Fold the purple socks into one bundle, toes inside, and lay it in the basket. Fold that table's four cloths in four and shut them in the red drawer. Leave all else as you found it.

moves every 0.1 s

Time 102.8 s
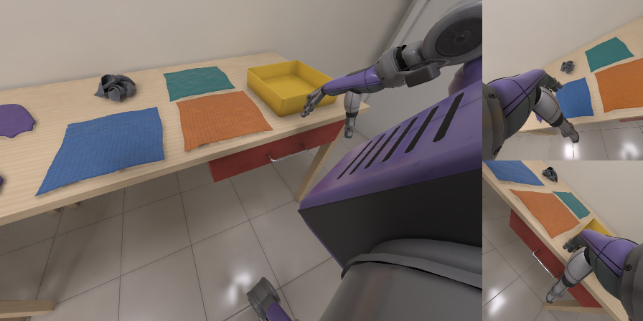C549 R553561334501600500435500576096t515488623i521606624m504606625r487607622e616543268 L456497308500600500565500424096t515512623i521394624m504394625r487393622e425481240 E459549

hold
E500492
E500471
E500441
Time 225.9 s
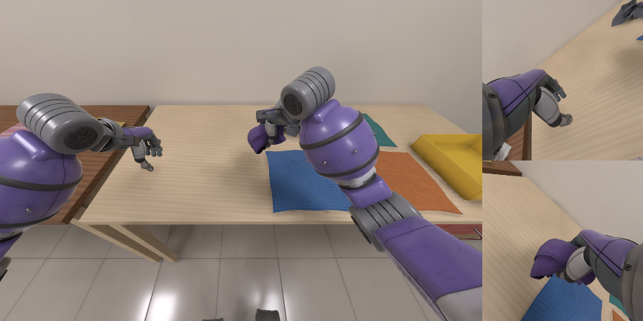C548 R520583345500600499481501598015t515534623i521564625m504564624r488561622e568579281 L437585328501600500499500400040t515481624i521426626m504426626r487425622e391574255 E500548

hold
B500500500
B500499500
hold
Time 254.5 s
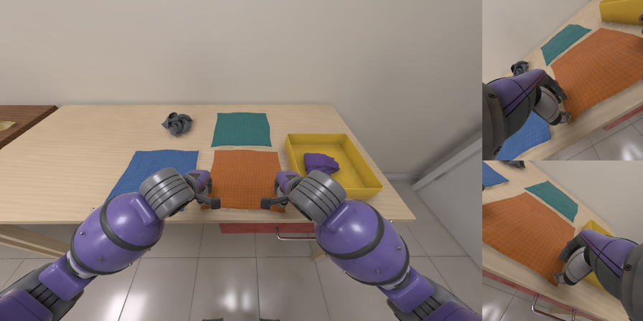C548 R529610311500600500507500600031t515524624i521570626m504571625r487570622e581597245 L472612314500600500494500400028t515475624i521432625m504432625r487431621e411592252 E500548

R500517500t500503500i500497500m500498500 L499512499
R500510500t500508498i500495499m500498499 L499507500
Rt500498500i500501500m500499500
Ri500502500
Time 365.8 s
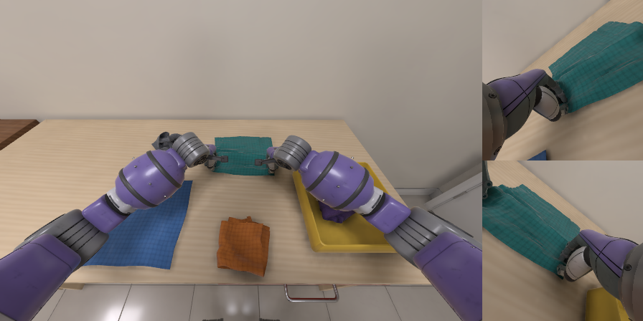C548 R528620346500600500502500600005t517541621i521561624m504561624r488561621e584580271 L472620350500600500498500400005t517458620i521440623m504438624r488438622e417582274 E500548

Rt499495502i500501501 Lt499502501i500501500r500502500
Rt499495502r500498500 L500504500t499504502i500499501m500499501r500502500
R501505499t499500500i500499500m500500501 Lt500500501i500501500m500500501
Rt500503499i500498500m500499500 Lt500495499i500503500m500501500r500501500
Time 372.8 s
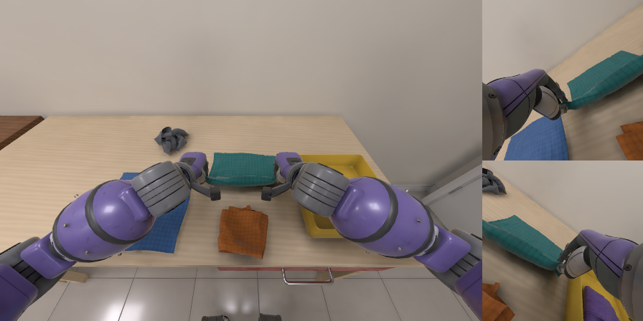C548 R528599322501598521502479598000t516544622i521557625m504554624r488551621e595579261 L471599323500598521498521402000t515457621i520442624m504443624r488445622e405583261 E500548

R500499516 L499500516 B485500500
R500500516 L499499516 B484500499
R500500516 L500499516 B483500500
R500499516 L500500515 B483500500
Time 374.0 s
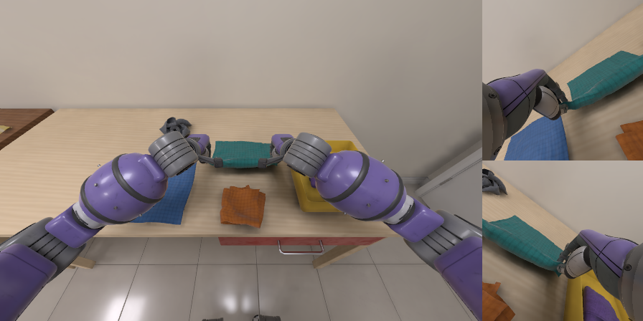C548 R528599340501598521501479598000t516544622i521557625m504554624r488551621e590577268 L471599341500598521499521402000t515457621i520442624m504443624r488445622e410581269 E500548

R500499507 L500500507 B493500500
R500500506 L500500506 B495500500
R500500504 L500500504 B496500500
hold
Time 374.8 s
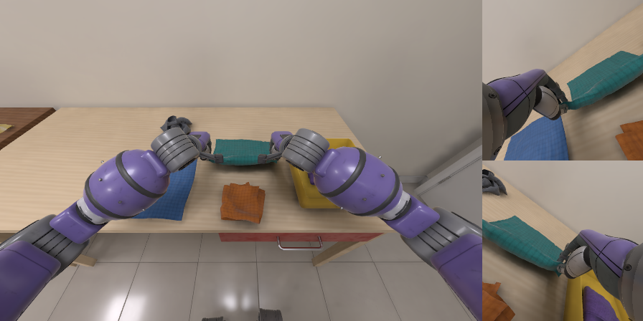C548 R528599343500598522501478598000t516544622i521557625m504554624r488551621e589577269 L471599344500598521499521402000t515457621i520442624m504443624r488445622e411580270 E500548

R500499500 L500499500
R500495500501500500500 L500494500501500500500
R500490500502500500500 L500488500502500500500
R500483500503500500500 L500480500503500500500
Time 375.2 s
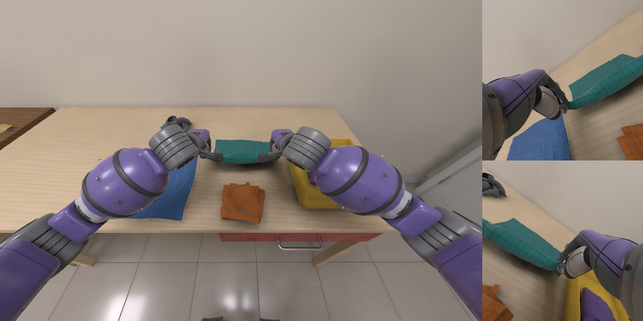C548 R528597343500597523501477597000t516544622i521557625m504554624r488551621e590576270 L471596344500597522498522403000t515457621i520442624m504443624r488445622e410580271 E500548

R501478500504500500500 L499475500504500500500
R500476500504500500500 L500473500505500500500
R500476500504500500500 L500473500504500500500
R500475500504500500500 L500472500504500500500
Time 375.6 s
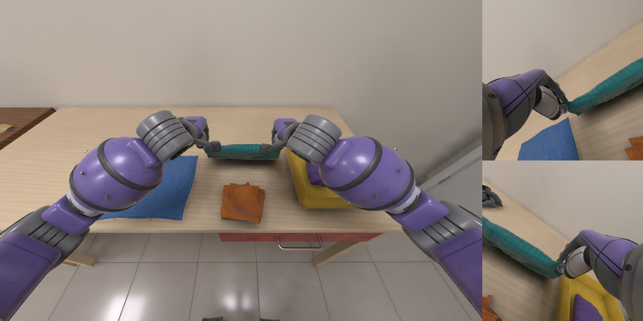C548 R528585344500596530501470596000t516544622i521557625m504554624r488551621e590574272 L471583344500596529499529404000t515457621i520442624m504443624r488445622e411578274 E500548

R500476500504500500500 L500473500504500500500
R499475499504500500500e501490507 L500473499505500500500e499490509
R500475499504500500500 L500473499504500500500
R500474500504500500500 L500473499504500500500
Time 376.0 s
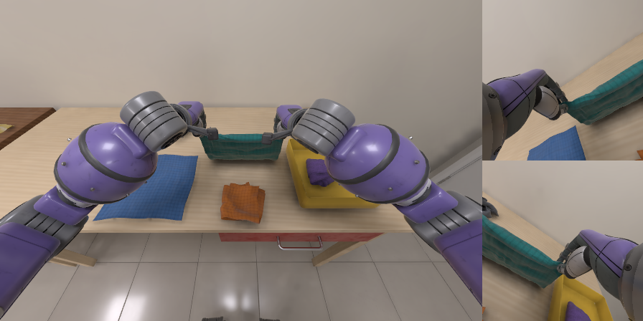C548 R528576344501594535501465594000t516544622i521557625m504554624r488551621e590570275 L471573344500594534499534406000t515457621i520442624m504443624r488445622e411574277 E500548

R500474500504500500500 L501472500504500500500
R500474499504500500500 L501472500504500500500
R499474499504500500500 L501473500504500500500
R499479499503500500500 L500478499504500500500
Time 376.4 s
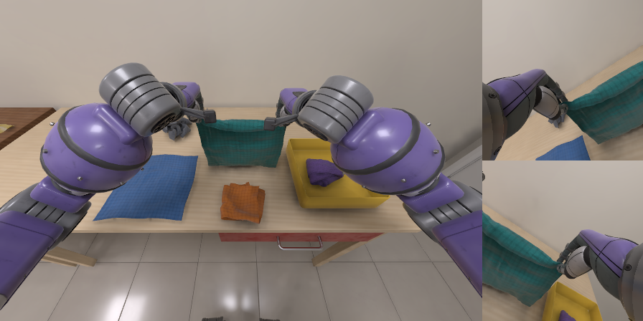C548 R528565344500592540501460592000t516544622i521557625m504554624r488551621e589567278 L471561344501592540499540408000t515457621i520442624m504443624r488445622e412570281 E500548

R500485500502500500500 L500485499
R500492500 L500492500501500500500
R500497500501500500500
hold
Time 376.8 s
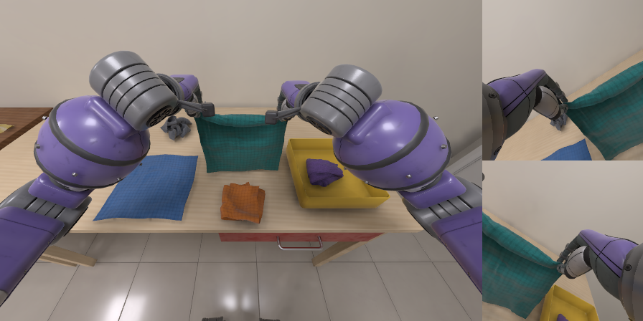C548 R528561344501591542501458591000t516544622i521557625m504554624r488551621e589566279 L471557344501591542499542409000t515457621i520442624m504443624r488445622e413568283 E500548

hold
hold
hold
hold
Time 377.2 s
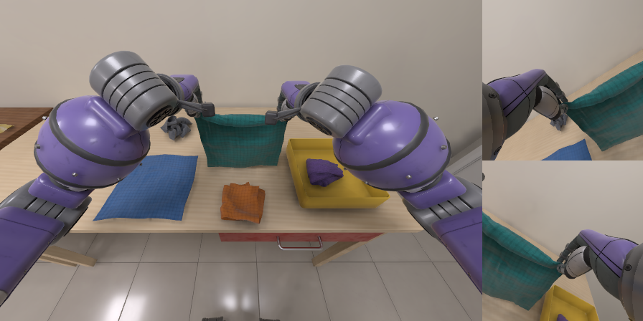C548 R528561344501591542501458591000t516544622i521557625m504554624r488551621e589566279 L471557344501591542499542409000t515457621i520442624m504443624r488445622e413568283 E500548

hold
hold
hold
hold
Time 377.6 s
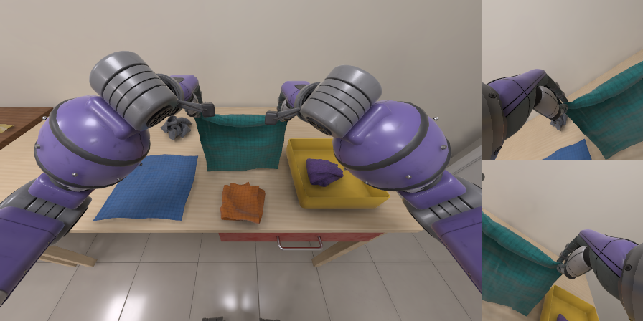C548 R528561344501591542501458591000t516544622i521557625m504554624r488551621e589566279 L471557344501591542499542409000t515457621i520442624m504443624r488445622e413568283 E500548

hold
hold
hold
hold
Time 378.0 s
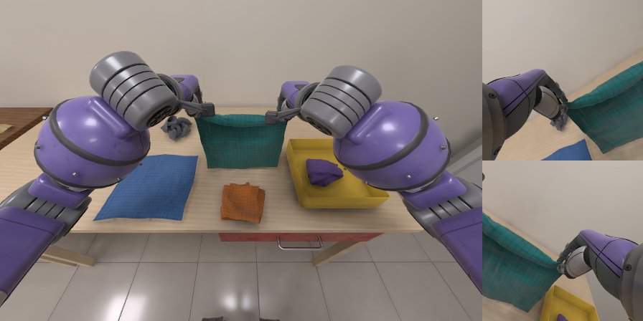C548 R528561344501591542501458591000t516544622i521557625m504554624r488551621e589566279 L471557344501591542499542409000t515457621i520442624m504443624r488445622e413568283 E500548

hold
hold
hold
hold
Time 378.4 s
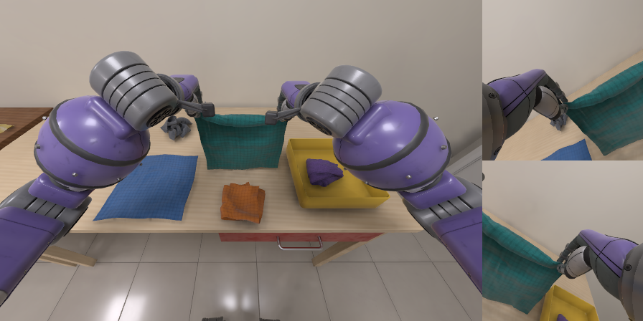C548 R528561344501591542501458591000t516544622i521557625m504554624r488551621e589566279 L471557344501591542499542409000t515457621i520442624m504443624r488445622e413568283 E500548

hold
hold
R500493497 L500493497
R500487494 L500486493
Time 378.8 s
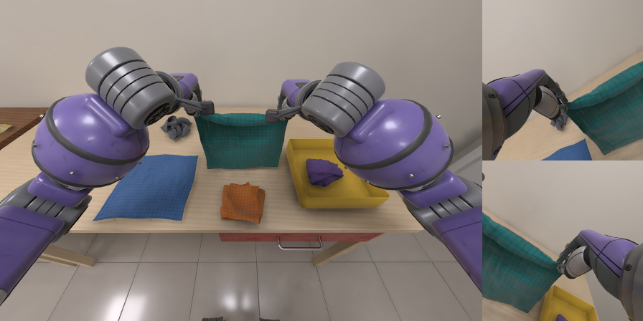C548 R528559343501591543501457591000t516544622i521557625m504554624r488551621e589565279 L471555343501591542499542409000t515457621i520442624m504443624r488445622e413568283 E500548

R500484492 L500484491
R500486492e500491506 L500487492e500491506
R499494495 L500494496
R500502499 L500502499
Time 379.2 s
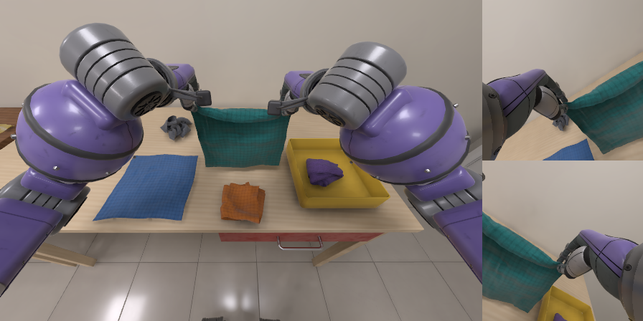C548 R527555340501591542501458591000t516544622i521557625m504554624r488551621e588562282 L471551341501591542499542409000t515457621i520442624m504443624r488445622e413565285 E500548

R500509505 L500509505
R500513510 L500512510
R500515514 L499515514
R500515516 L500516516
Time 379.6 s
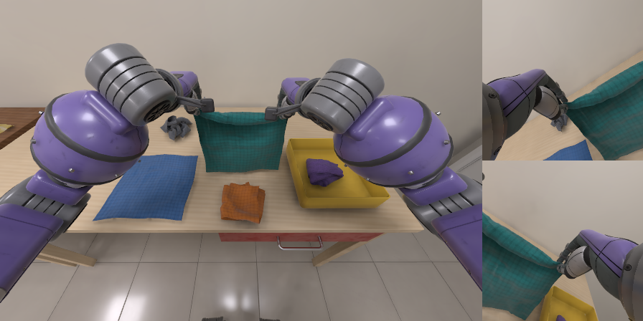C548 R528559344501591542501458591000t516544622i521557625m504554624r488551621e589564280 L471555345501591542499542409000t515457621i520442624m504443624r488445622e413567284 E500548

R500515516 L500516516
R500515516 L500514515
R500514516 L500514515
R500513515 L500513515
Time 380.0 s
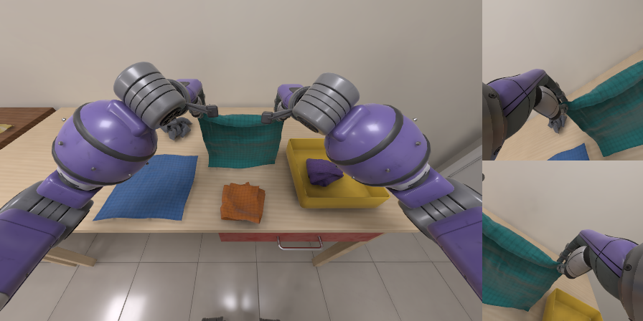C548 R528565351501591542501458591000t516544622i521557625m504554624r488551621e588567279 L472562351501591542499542409000t515457621i520442624m504443624r488445622e413569282 E500548

R500513514 L500512515
R500512515 L500512515
R500512515 L500512515
R500512515e498500501 L500513515
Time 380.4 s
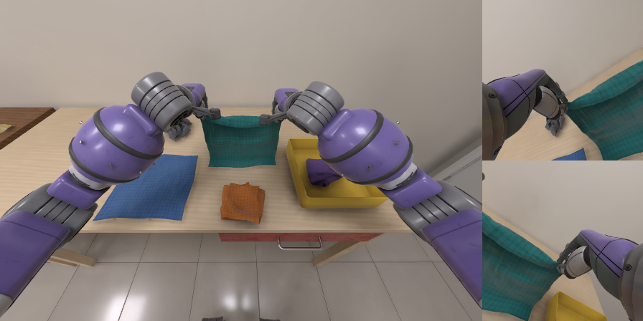C548 R528572358501591542501458591000t516544622i521557625m504554624r488551621e586569279 L472568359501591542499542409000t515457621i520442624m504443624r488445622e414571282 E500548

R500512515 L500513515
R501512515 L500513515
R500513514499500500500 L500513515e502500501
R500513514498500500500 L500513514499500500500
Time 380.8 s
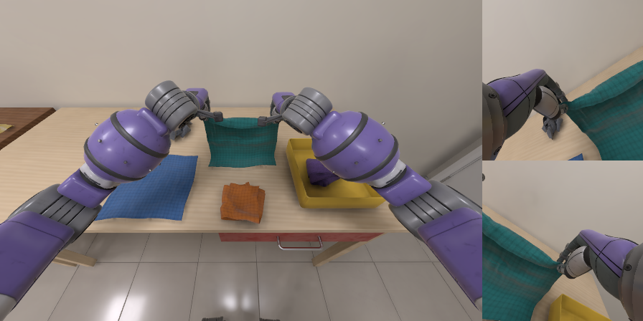C548 R528577364501591541501459591000t516544622i521557625m504554624r488551621e585569280 L472574365500591542499542409000t515457621i520442624m504443624r488445622e416572282 E500548

R500513515 L499513514
R500513514499500500500 L500513514499500500500
R500513514499500500500 L500513514498500500500
R500513515499500500500 L500513514
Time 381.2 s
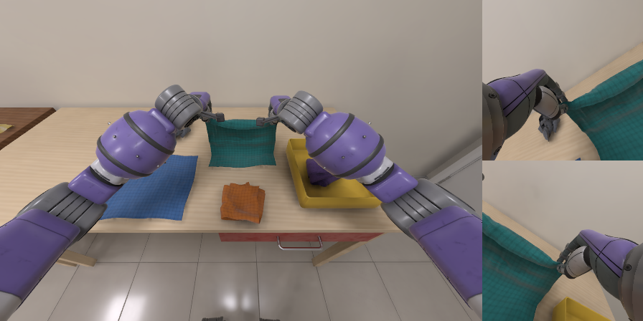C548 R528583371501592539501461592000t516544622i521557625m504554624r488551621e582570281 L472579371500592539499539408000t515457621i520442624m504443624r488445622e418572283 E500548

R500513514499500501500 L500513514499500500500
R500512513499500500500 L500513514
R500510511499500500500 L500511511499500500500
R500507508 L500508507
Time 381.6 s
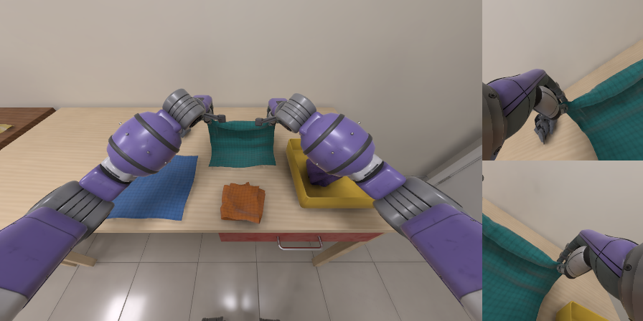C548 R528588376500593538501462593000t516544622i521557625m504554624r488551621e579571282 L472585376500593538499538407000t515457621i520442624m504443624r488445622e420573284 E500548

R500504504 L500504504
hold
hold
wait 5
R500503505 L500503505
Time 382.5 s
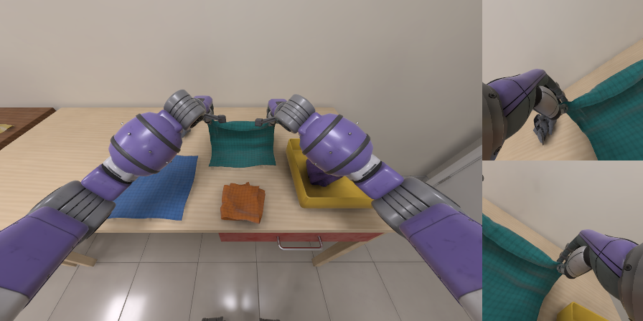C548 R528588376500593538501462593000t516544622i521557625m504554624r488551621e579571282 L472585377500593538499538407000t515457621i520442624m504443624r488445622e421573284 E500548

R500507511 L500506511
R500510514 L500509514
R500511515 L500511514
R501511512 L501512510
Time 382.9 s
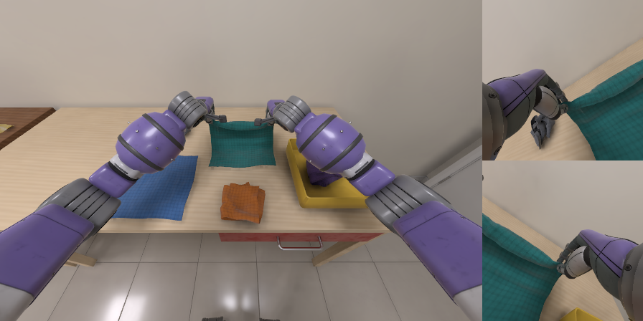C548 R528592382500593538501462593000t516544622i521557625m504554624r488551621e576571284 L472589382500593538499538407000t515457621i520442624m504443624r488445622e424573286 E500548

R501510507 L500511505
R500509501e500500500 L500510499500499500500
R500508495500501500500 L501508494
R501506490 L501507488
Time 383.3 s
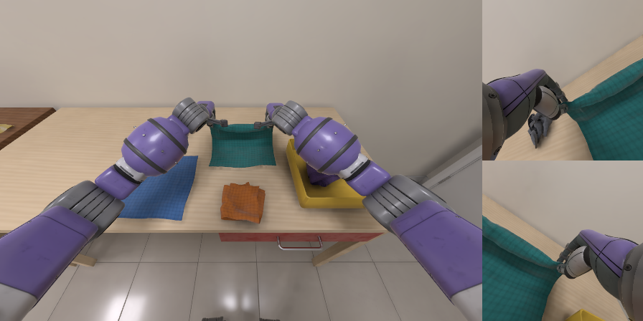C548 R528596383500593538501462593000t516544622i521557625m504554624r488551621e575571284 L472593383500593538499538407000t515457621i520442624m504443624r488445622e425575285 E500548

R500507487 L501507484e490506491
R500505486501500500500 L500507483501500500500
R500506486 L500507483501500500500
R501505486501500500500 L501507484501500500500
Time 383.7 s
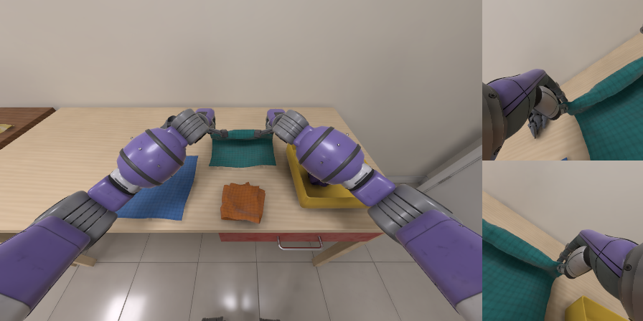C548 R528598378501592538502462592000t516544622i521557625m504554624r488551621e578574280 L472596376500592539499539408000t515457621i520442624m504443624r488445622e421578280 E500548

R500506486501500500500 L500507485501500500500
R501506486501500500500 L500507484501500500500
R501507486501500500500 L500507485501500500500
R500508487501500500500 L500509485501500500500
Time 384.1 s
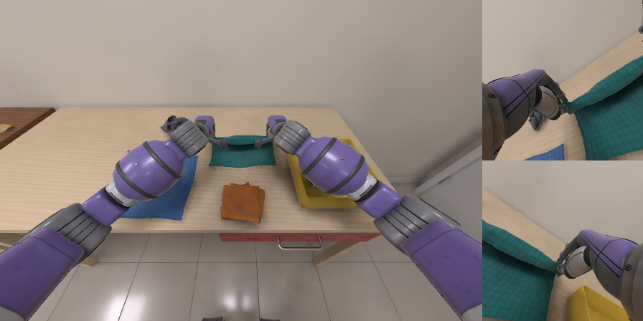C548 R529601371501592540502460592000t516544622i521557625m504554624r488551621e581578276 L472599369500591540499540409000t515457621i520442624m504443624r488445622e418581276 E500548

R500508488 L501510486
R500509488 L501511487
R501510488501500500500 L501512488501500500500
R500511488 L500512488
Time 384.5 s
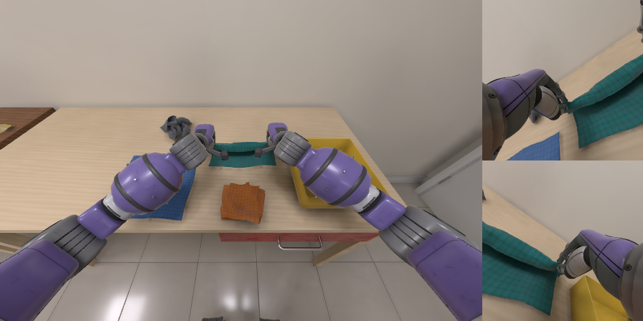C548 R529605366501591541502459591000t516544622i521557625m504554624r488551621e582580271 L472603363500591542499542409000t515457621i520442624m504443624r488445622e417584271 E500548

R500510488e506503491 L500512488
R500508491 L500510491
R501507494 L500508494
R500505496500500500500
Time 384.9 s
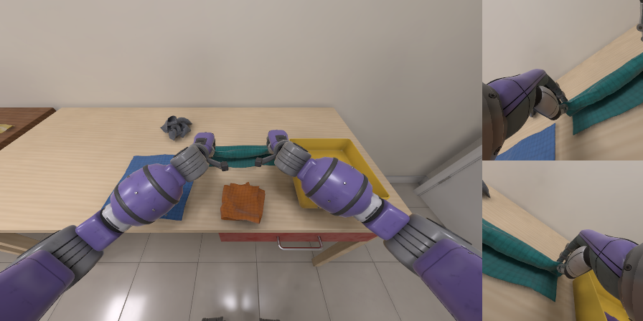C548 R529609362501591541502459591000t516544622i521557625m504554624r488551621e584582269 L472608359500591542499542409000t515457621i520442624m504443624r488445622e416587267 E500548

hold
hold
L500500500
hold
R500500498501500500500 L501500497501500500500
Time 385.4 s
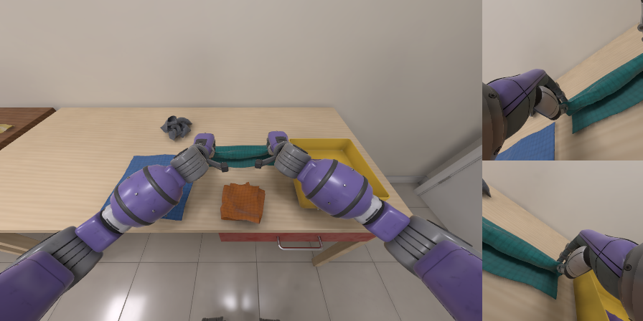C548 R529609361501591542502458591000t516544622i521557625m504554624r488551621e584582268 L472608359500591542499542409000t515457621i520442624m504443624r488445622e415587267 E500548

R500500494502500500500 L501501494502500500500
R500501490504500500500 L500502490503500500500
R501502489504500500500 L500503488504500500500e493503490
R501503490504500500500 L500503489505500500500
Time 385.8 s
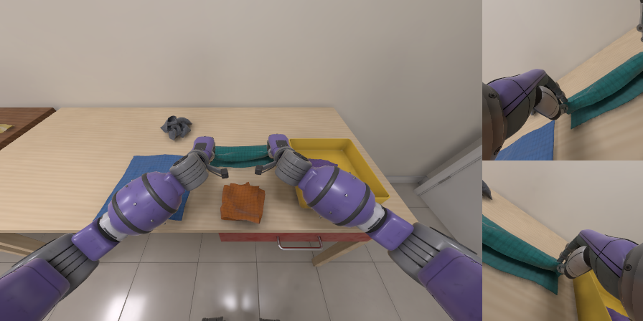C548 R529609358501589546502454589000t516544622i521557625m504554624r488551621e585584265 L473609355500589546499546411000t515457621i520442624m504443624r488445622e414588264 E500548

R501504492504500500500 L500505492504501500500
R499504494505499500500 L501506494504501500500
R499505496504499500500 L500506496504500500500
R500507497503500500500 L500507498503500500500
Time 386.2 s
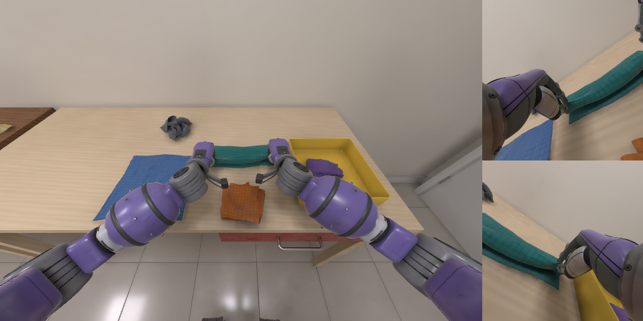C548 R528610356500586551501449586000t516544622i521557625m504554624r488551621e586586261 L473610353501586551499551414000t515457621i520442624m504443624r488445622e413590259 E500548

R501509499 L500509500502500500500
R500509501501500500500 L500509501
R500508502 L500508502
R499507505 L500507504
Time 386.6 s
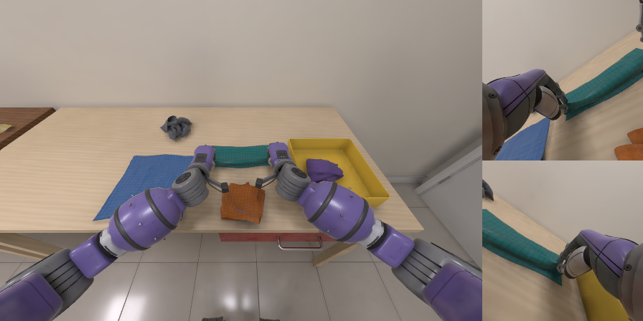C548 R529614355500585553501447585000t516544622i521557625m504554624r488551621e585588259 L473614353501585553499553415000t515457621i520442624m504443624r488445622e414591258 E500548

R500506508 L500506506
R500505509 L500505508
R500504508 L500505508501500500500
R500503506e498498504 L500504507
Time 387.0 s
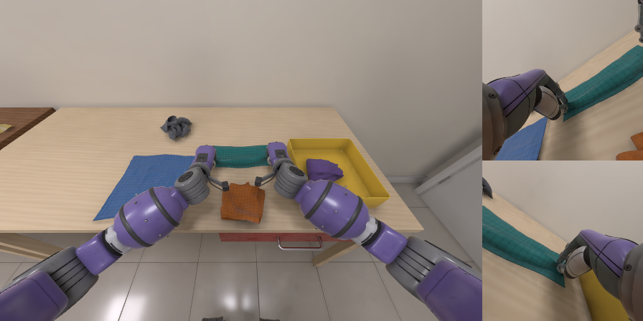C548 R529617359501585553501447585000t516544622i521558625m504554624r488551621e583588261 L473617356501585553499553415000t515457621i520442624m504443624r488445622e415591259 E500548

R500503505e499498504 L500502505
Re500499502
L500500501
hold
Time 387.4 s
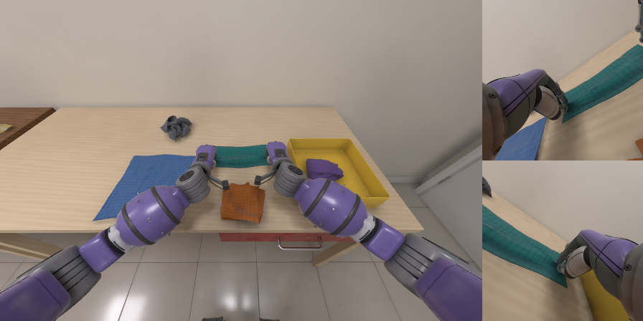C548 R529617360500585553501447585000t516544622i521557625m504554624r488551621e583588262 L473617357501584554499554416000t515457621i520442624m504443624r488445622e416592259 E500548

L500500500
hold
R501499498 L499500497
R501499496 L499499495
R501499496 L499498494
R501498496 L499498494
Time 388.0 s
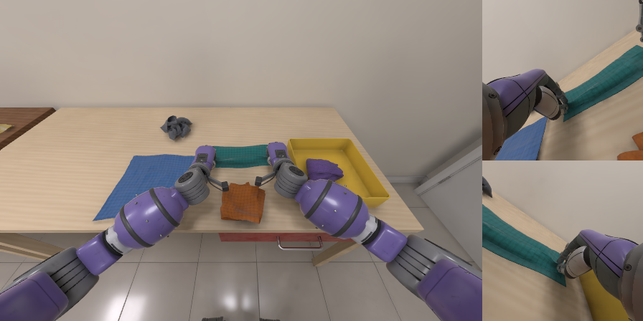C548 R529617359501585553501447585000t516544622i521558625m504554624r488551621e584588261 L472617356501584554499554416000t515457621i520442624m504443624r488445622e415592258 E500548

hold
R500500499
hold
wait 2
Rt500505498i499494498m501500500r500503500 Lt501497499i500504499m500500501r500498500
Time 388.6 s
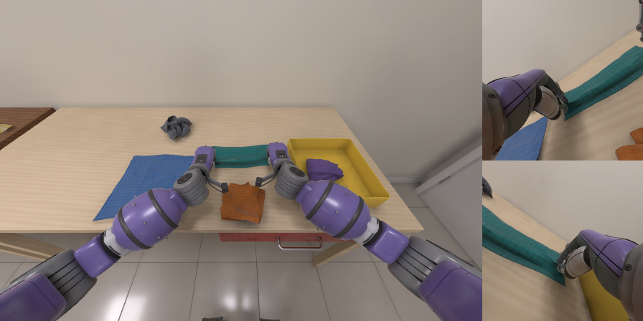C548 R529617358500585553501447585000t516544622i521558625m504554624r488551621e584588260 L472616355501584554499554416000t515457621i520442624m504443624r488445622e415592258 E500548

Rt500496501i500499500m500504501r500507500 Lt500505502i501500500m500498501r500496500
Rt499490502i500503500m500506501r500508500 Lt500510503i501497501m500497501r500494500
Rt499489502i500504500m500506501r500507500 Lt500510503
Li500497501
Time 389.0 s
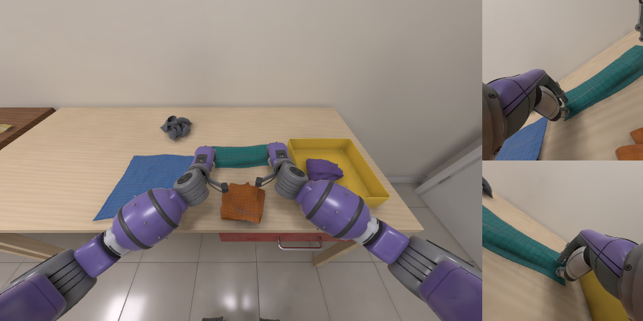C548 R529617358500585553501447585011t515534624i521560625m504561625r488560621e584588260 L472616355501584554499554416012t515466624i521440625m504439625r488439622e415592258 E500548

hold
hold
Rt500498500i500502500m500502500r500503500 Lt500502500i500498500m500498500r500498500
Rt500496500i500504500m500504500r500505500 Lt500504500i500495500m500495500r500495500
Li500496500
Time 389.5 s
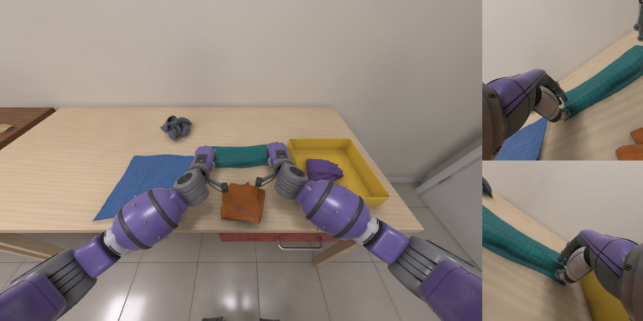C548 R529617358500585553501447585019t515530624i521564625m504564625r488565621e584588260 L472616355501584554499554416019t515470625i521436625m504436625r488435622e415592258 E500548

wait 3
Rt501498500i500502500m500502500r500502500 Lt500502500i500498500m500498500r500498500
Rt501496500i500504500m500504500r500504500 Lt500504500i500496500m500496500r500496500
Lr500497500
hold
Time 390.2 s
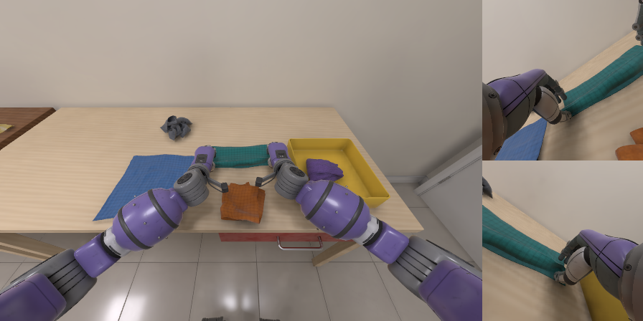C548 R529617358500585553501447585029t515525624i521569625m504569626r488570621e584588260 L472616355501584554499554416029t515475625i521431625m504431625r488430622e415592258 E500548

Rt500499500
hold
R500499500
R500495500 L499495500
R500490500 L499490500
R500487500 L498487500
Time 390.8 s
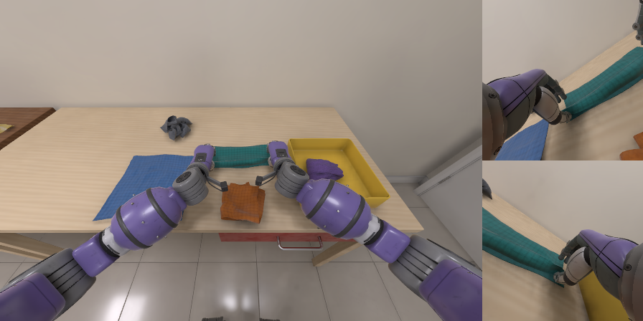C548 R529615358501585553501447585030t515525624i521569625m504569626r488570621e585587261 L472614355501584554499554416030t515475625i521431625m504430625r488430622e414591258 E500548

R500484500 L498485500
R500480500 L497480500e493491507
R500476500 L496475500
R500473500e505490508 L496473500
